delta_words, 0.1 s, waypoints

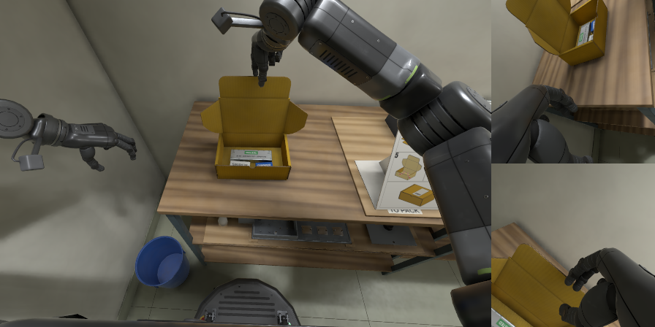R 37 271 495, 0 99 13, -12 -13 99, 26, tips 15 27 124, 24 67 126, 6 67 125, -10 40 66, -21 39 60. L -354 434 350, -6 99 9, -83 0 -55, 66, tips 15 -6 124, 24 -87 125, 7 -87 126, -10 -40 66, -22 -39 59. Base. Head 2 50. Camera 1402, 0 79 62, 100 0 0

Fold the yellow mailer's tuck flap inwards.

R right 6 up 15 away 33 tipaway 1 cw 8 tipleft 1 open 1t500500500i500500500m500500500r500500501l501500500 L left 1 open 1t500500500i500500500m500501500l501500499 B500500500 E502499
